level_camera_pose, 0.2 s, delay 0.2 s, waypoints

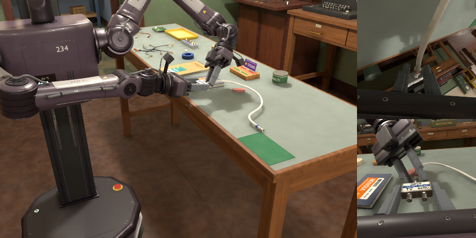R 63 431 1063, 85 23 47, 49 0 -87, 54. L 98 437 1083, -39 63 -68, 42 -53 -74, 23. Camera 1312, -1 47 88, 100 2 0
R516608516585523547549500413054 L525609521461563432542447426023

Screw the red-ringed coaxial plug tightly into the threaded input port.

R516608516585522548549500413044 L525609521431571487546531417023
